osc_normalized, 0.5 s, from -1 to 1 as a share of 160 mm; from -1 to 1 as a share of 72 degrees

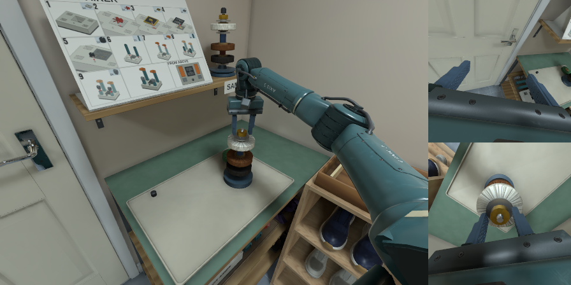R 589 -392 230, 1 0 -100, 38 93 1, 47. L 354 430 428, 86 -16 -48, -16 -99 5, 110. Base. Head -27 32. Camera 109 -40 552, 76 -38 -53, -45 -89 0

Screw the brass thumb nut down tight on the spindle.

[0.000, 0.003, 0.000, 0.001, -0.001, -0.002, 0.99, 0.000, 0.000, 0.000, 0.000, 0.000, 0.000, -1.00, 0.000, 0.000, 0.000, 0.000, 0.000]
